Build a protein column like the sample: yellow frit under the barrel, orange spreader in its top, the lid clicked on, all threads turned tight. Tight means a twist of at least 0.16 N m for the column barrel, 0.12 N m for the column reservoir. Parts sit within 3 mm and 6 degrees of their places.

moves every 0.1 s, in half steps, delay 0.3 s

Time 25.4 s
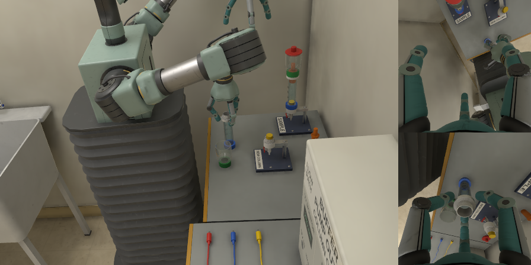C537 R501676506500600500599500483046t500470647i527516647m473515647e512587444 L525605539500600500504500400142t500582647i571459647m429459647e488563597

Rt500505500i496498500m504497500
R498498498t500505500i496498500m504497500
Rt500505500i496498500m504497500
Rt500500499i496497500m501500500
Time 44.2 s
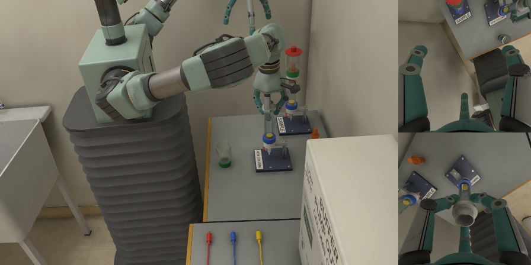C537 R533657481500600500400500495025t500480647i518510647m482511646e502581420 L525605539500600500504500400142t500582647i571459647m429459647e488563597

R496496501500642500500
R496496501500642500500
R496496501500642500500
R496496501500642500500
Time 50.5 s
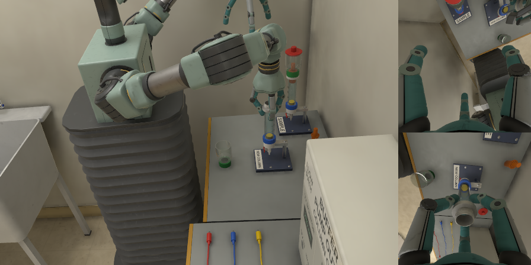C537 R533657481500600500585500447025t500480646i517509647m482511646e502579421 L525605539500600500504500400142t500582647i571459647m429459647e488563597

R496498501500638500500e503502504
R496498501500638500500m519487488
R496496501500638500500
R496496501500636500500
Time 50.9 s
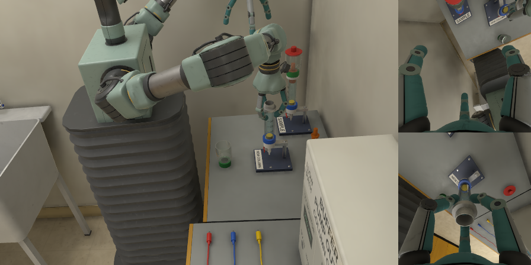C537 R534657481500600500521500402025t500480646i518510647m482511646e502580421 L525605539500600500504500400142t500582647i571459647m429459647e488563597

R496496501500636500500
R496496501500636500500
R496496501500638500500
R496498501500638500500e503502504
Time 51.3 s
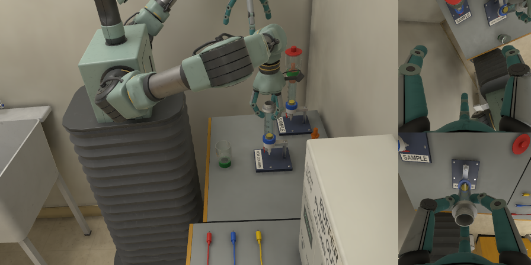C537 R534657481500600500436500423025t500480646i518510647m482511646e502581420 L525605539500600500504500400142t500582647i571459647m429459647e488563597

R496498503500638500500
R496496503500636500500
R496496503500636500500
R496496503500636500500
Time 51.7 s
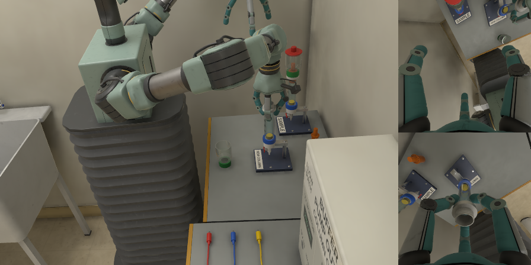C537 R534658481500600500402500482025t500480646i517510647m482511646e502581420 L525605539500600500504500400142t500582647i571459647m429459647e488563597

R496496503500634500500i477489487m518486489
R496496503500624500500
R496496501500610500500i476492487m516484489
R496496501500586500500i474494486m514483489
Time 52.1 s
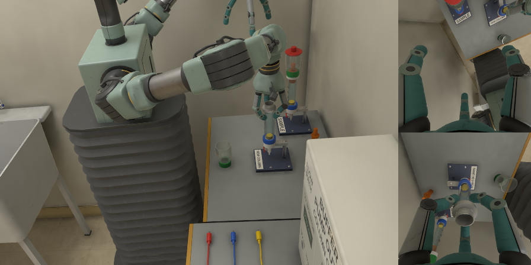C537 R533658481500600500424500565025t500480646i519508647m484512646e503582420 L525605539500600500504500400142t500582647i571459647m429459647e488563597

R496496501500566500500m513481489
R498496502500538500500i473498487m512478489
R498496502500520500500i473501488m511475489
Ri473503488m510473489
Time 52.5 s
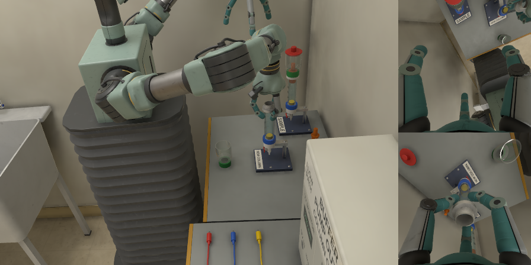C537 R533658481500600500466500594025t500480646i520504646m486515646e503583419 L525605539500600500504500400142t500582647i571459647m429459647e488563597

hold
Rt501517492i472505488m509471488
Rt501513494i478501491m510479491
Rt500504498i493500498m504494498
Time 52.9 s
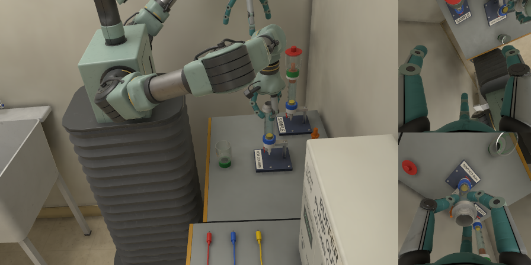C537 R533658481500600500477500597025t500480646i519503646m486516646e503583419 L525605539500600500504500400142t500582647i571459647m429459647e488563597

Rt500499500i501500500m499500500
Rt500498500i502502500m498501500
Rt500497500i502503500m496501500
Rt500496500i502503500m495501500
Rt500488500i510510500m487502501
Ri509513500m487501501
Ri506511501m490500501
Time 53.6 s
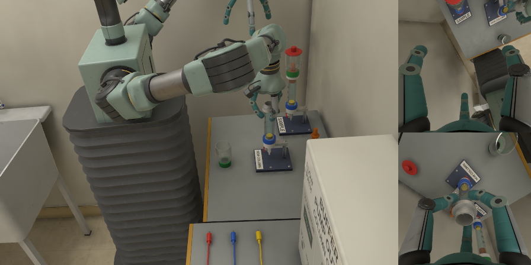C537 R533657481500600500478500597031t500476647i523503646m484518646e503583419 L525605539500600500504500400142t500582647i571459647m429459647e488563597

Rm495499500
hold
Rm498499500
R496494501i499501500
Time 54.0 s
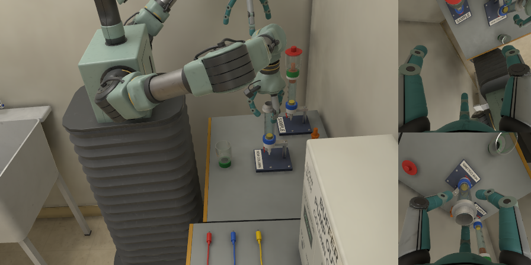C537 R533657481500600500478500597053t500465647i531516646m472519647e503583419 L525605539500600500504500400142t500582647i571459647m429459647e488563597

R496486501
R498472500
R498448500
R498426500t500504500i496498500m504498500
R501414504t500512500i490494500m510494500
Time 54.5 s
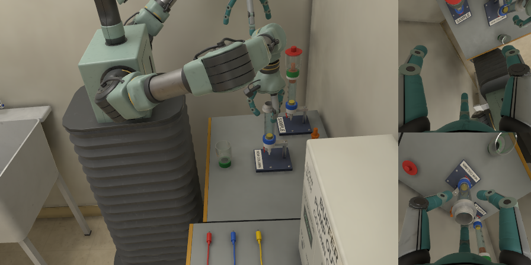C537 R533657481500600500478500597054t500465647i530517647m470518647e503583419 L525605539500600500504500400142t500582647i571459647m429459647e488563597

R506418511500498500500t500505499i494496498m506496498
R522440525500494500500t500502500i497498500m502499500
R545468540500490500500t500501500i498499500m501499500
R571510552500486500500t500509498i490495497m509495497
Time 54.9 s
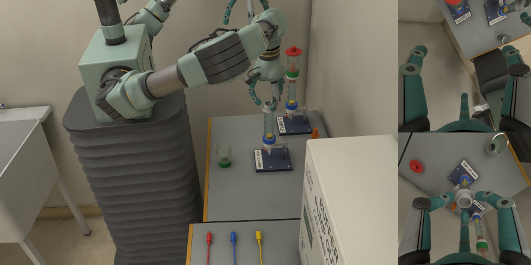C537 R534643482500600500478500597038t500473647i524514647m476514646e500576421 L525605539500600500504500400142t500582647i571459647m429459647e488563597

R589546555500482500500t500503500i497499500m502499500
R599578551500480500500t500502499i496498499m503498499
R602598543500478500500t500507498i491494497m509495497
R600610533500478498500t500501500i499499500m501500500
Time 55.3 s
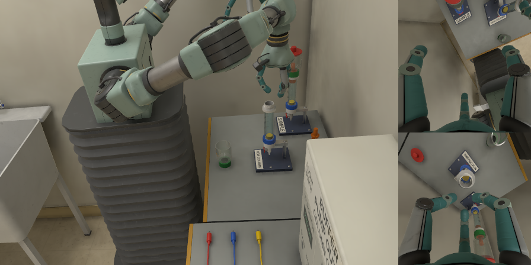C537 R544642489500600500471500596027t500478645i518511645m481511645e504576431 L525605539500600500504500400142t500582647i571459647m429459647e488563597

R595616524500478498500t500506498i493496497m507496497
R584614517500480498500t500496502i506504503m495503503
R571606511500482498500
R552588506502486498500
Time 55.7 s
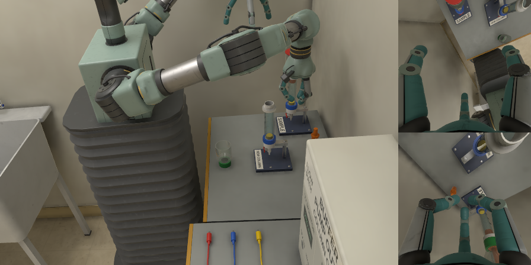C537 R560657496499600500460500592020t500480645i514508644m485509644e511586442 L525605539500600500504500400142t500582647i571459647m429459647e488563597

R535570503501488496500
R518546499
R508528499500496498500i501500500
R502512498
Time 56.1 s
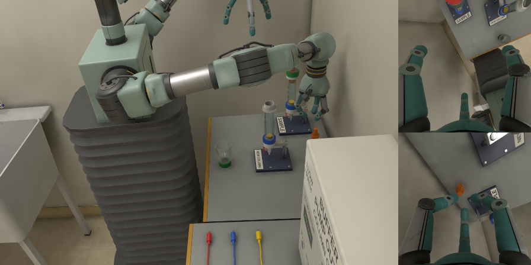C537 R572676498499600500450499587029t500477646i519511647m481511647e517604455 L525605539500600500504500400142t500582647i571459647m429459647e488563597

R498506500
hold
hold
R496498499
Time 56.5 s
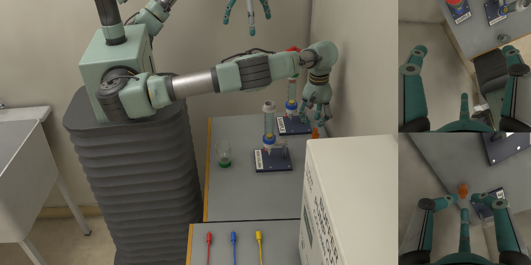C537 R574681498500600500449500586030t500477647i520511647m480511647e518607457 L525605539500600500504500400142t500582647i571459647m429459647e488563597

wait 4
R495498497
hold
hold
hold
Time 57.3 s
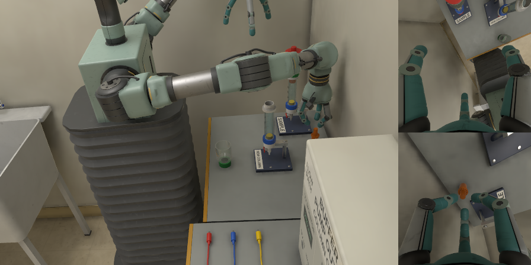C537 R574681498500600500449500586030t500477647i520511647m480511647e518607457 L525605539500600500504500400142t500582647i571459647m429459647e488563597

R498506498t500503500i497498500m502498500
R502518498500500498500t500503499i495497498m504497498
R502536500t500503500i497499500m502499500
R502546500t500503499i496498498m504498498
R498544500t500502501i498499501m501500501
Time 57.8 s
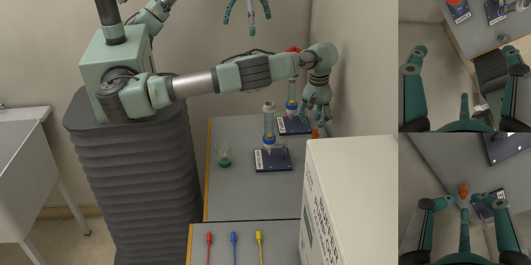C537 R574681498500600500449500586029t500478647i520511647m481511647e518608457 L525605539500600500504500400142t500582647i571459647m429459647e488563597

R498530498t500504501i497498501m503498501
R496514499i497498501m502499501
Rt500505500i496497500m504498500
Rt500506500i495497500m505497500
